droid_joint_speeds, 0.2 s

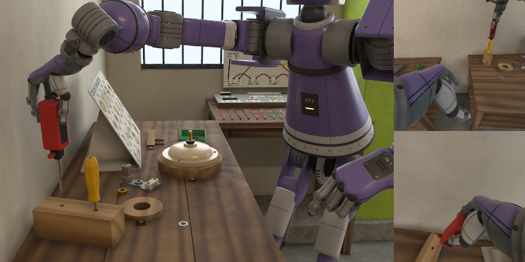R joints 119 22 -93 43 -126 92 -93, 693 -307 283, 3 -5 -100, 38 -92 5, 36, tips 18 13 124, 23 63 126, 7 64 123, -10 43 55. L joints 71 61 -44 86 106 -66 -9, 517 259 187, -25 -43 -87, -88 48 1, 48, tips 15 -4 124, 15 -89 125, 6 -43 74, -10 -40 66. Torso joints 457. Base. Camera 1156 466 509, -75 -60 -29, -63 78 1

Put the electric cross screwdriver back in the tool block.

[0.00, -0.01, 0.00, 0.00, 0.00, 0.00, 0.00, 0.79, 0.000, 0.000, 0.000, 0.000, 0.000, 0.000, 0.000, 0.000, 0.000, 0.000, 0.000, 0.000, 0.00, -0.01, 0.00, -0.01, 0.00, 0.00, 0.00, 0.51, 0.000, 0.000, 0.000, 0.000, 0.000, 0.000, 0.000, 0.000, 0.000, 0.000, 0.000, 0.000, 0.000, 0.000, 0.000, 0.00]
